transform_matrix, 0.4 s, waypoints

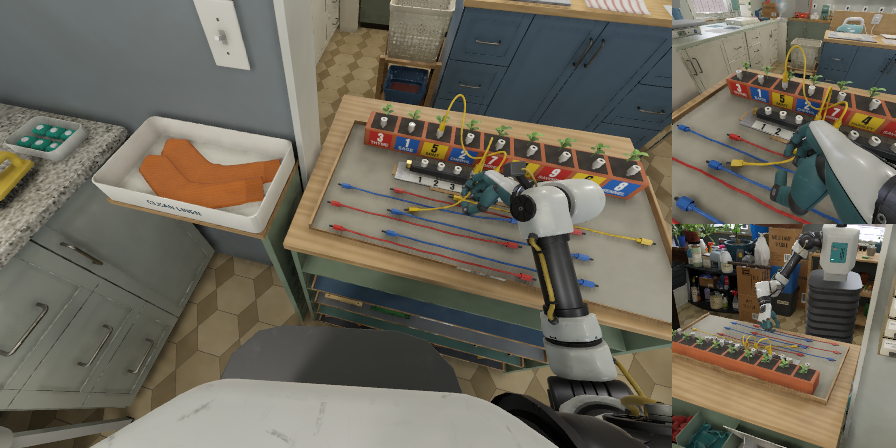R 486 -273 90, 6 53 -84, 98 -20 -5, 10, tips 18 29 107, 18 65 107, 6 43 74, -10 40 66, -21 39 59. Base. Head 3 57. Camera 68 -2 631, 53 3 -85, 6 -100 -1
matrix: 0.194 0.979 0.060 0.486 0.823 -0.196 0.534 -0.273 0.534 -0.055 -0.844 0.090; gripper: 0.010; thumb: 0.018 0.029 0.107; index: 0.018 0.065 0.107; middle: 0.006 0.043 0.074; ring: -0.010 0.040 0.066; little: -0.021 0.039 0.059
base: 0.000 0.000 0.000
head: 0.057 0.994

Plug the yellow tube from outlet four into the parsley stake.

matrix: -0.023 0.997 -0.077 0.504 0.873 0.058 0.484 -0.197 0.487 -0.056 -0.871 0.063; gripper: 0.011; thumb: 0.018 0.028 0.107; ring: -0.010 0.041 0.066
